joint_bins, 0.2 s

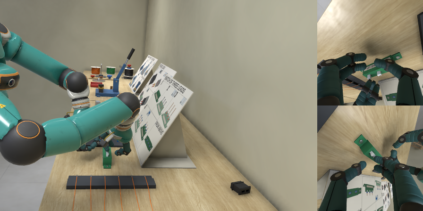R joints 59 38 -37 89 85 -77 -98, 494 -40 55, -8 62 -78, -77 46 44, 16, tips 0 -17 145, 12 16 146, -12 16 146. L joints 68 36 -61 115 51 -88 -45, 419 9 31, 23 -18 -96, 63 77 0, 15, tips 0 17 130, 12 -15 130, -12 -15 131. Torso joints 451. Base. Camera 421 -1020 435, 21 95 -22, 98 -19 9

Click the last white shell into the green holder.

128 127 127 124 127 129 125 34 128 128 128 128 128 128 128 128 128 128 128 128 128 128 128 128 29 128 128 128 128 128 128 128 128 128 128 128 128 128
